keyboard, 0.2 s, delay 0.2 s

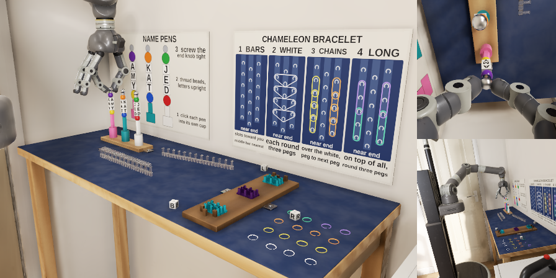R -321 153 1223, -1 100 1, -78 0 -63, 9, tips 0 -17 176, 30 96 176, 0 15 177, -30 95 177. Base. Camera 336, 0 26 97, 100 0 0

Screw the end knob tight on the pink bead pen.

> a1 r5 s1 z7 thumb 0 -4 0 middle 0 4 0
